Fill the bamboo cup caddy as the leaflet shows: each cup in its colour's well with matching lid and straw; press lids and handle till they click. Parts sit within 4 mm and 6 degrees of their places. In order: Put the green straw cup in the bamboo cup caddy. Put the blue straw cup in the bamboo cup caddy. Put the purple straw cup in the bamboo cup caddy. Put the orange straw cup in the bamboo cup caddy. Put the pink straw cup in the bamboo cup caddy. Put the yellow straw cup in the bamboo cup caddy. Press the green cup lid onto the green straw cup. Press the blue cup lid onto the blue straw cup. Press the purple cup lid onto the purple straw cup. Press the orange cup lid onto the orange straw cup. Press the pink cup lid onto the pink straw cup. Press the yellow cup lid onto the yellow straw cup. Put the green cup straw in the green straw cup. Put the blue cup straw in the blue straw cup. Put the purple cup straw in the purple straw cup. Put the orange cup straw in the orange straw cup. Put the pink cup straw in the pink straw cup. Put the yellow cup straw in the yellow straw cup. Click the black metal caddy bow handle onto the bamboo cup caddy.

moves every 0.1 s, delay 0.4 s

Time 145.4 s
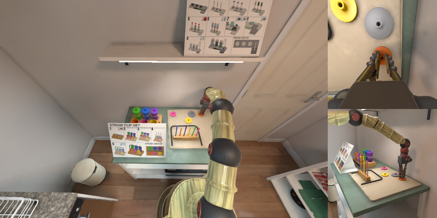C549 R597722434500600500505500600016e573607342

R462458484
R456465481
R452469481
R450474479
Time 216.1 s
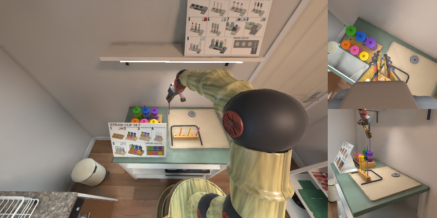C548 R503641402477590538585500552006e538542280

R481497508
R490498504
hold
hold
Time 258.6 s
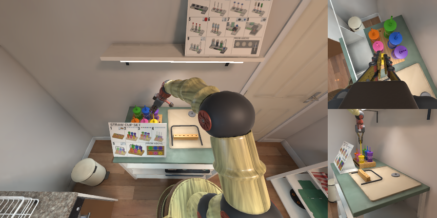C548 R477659388458589515534500594006e534550287

hold
R502509498500499501500
R504521498501499502500
R504533498501500503500
R503535499
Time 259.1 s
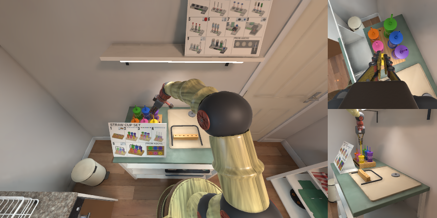C548 R477662388458589516534500594006e533551288

R502535498
R501531498
R501525498
R501519498500500500500
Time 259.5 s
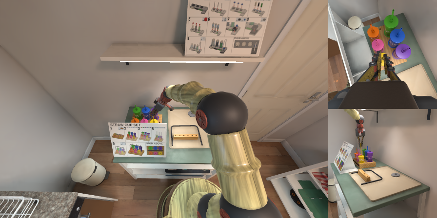C548 R477669388456588516534500594006e533554290

R502514499
R502510499
R501506498
hold
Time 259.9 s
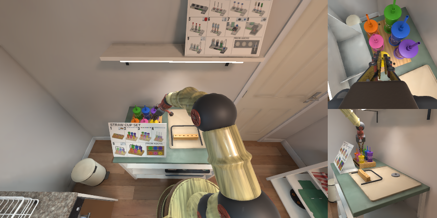C548 R477684387455588516534500594006e532560296

hold
R501499499500500500516
hold
hold
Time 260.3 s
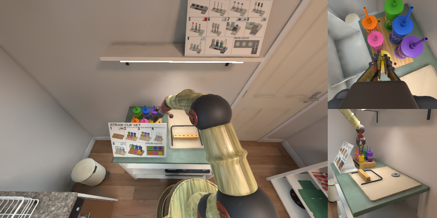C548 R477688388455588516534500594006e531561297

hold
hold
hold
hold
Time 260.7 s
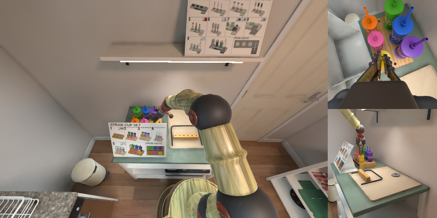C548 R477688388455588516534500594007e531561297

hold
hold
hold
R508485496
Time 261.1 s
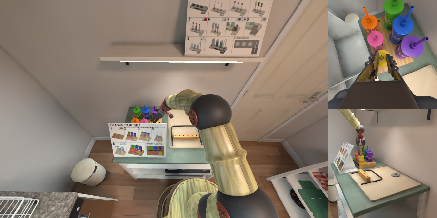C548 R478688387455588516534500594023e532561297

R516472494
R530461493499498497500
R542464494498495494500
R552475499497493492500
R558490504496493490500
R560506507496492489500
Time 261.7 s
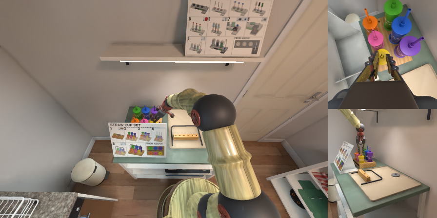C549 R481681386455588516534500594022e535557292

R558515509497492488500
R556524509498492488500
R553528509498492488500
R551532510498491487500
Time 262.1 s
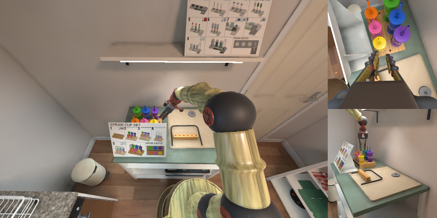C548 R498673387463592510527500596022e539554292

R549535511499491487500
R546537512500492488500
R544538511500493489500
R539533511500494491500
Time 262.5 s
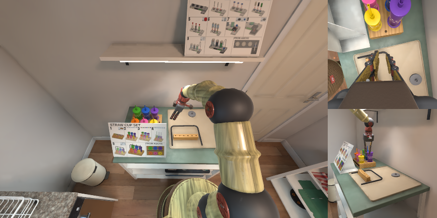C548 R523684391478598503514500599022e544560302

R533529509500495492500
R525521507501496494500
R517516504
R510508501501499498500
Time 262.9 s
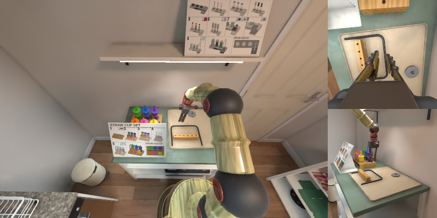C548 R540698395493600500503501600022e547568312

hold
hold
hold
hold
